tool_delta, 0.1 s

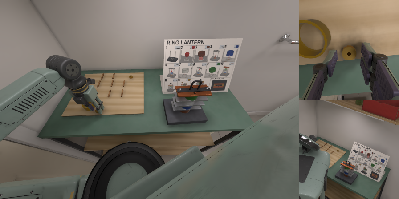R -280 439 284, 0 100 0, 100 0 -9, 40. Base. Head -27 52. Camera 482, 0 79 62, 100 0 0

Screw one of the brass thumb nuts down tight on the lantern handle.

R500500513 B500500500
